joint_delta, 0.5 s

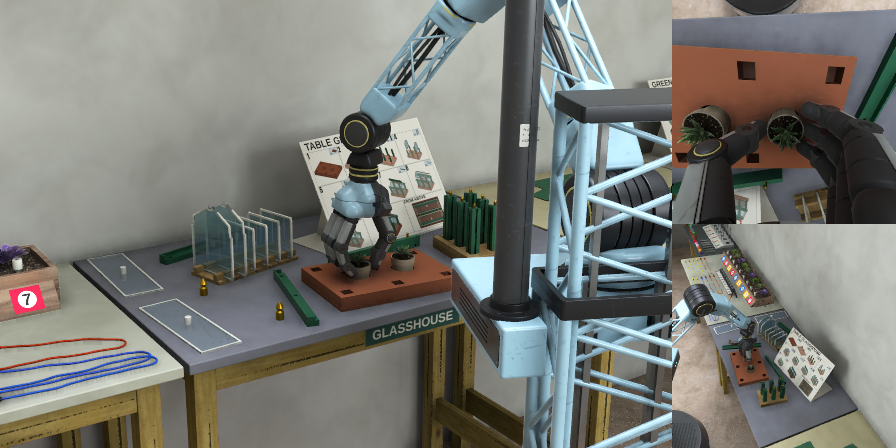R joints -8 38 30 113 -27 36 -53, 571 325 62, -1 4 -100, -31 95 4, 46, tips 0 -34 176, 30 30 178, 0 35 178, -30 30 178. Torso joints 470. Base. Camera -1418 648 792, 94 -13 -31, -14 -99 -1

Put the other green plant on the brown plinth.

R500500500500500500500502t500499500i500501500m500502500r500501500
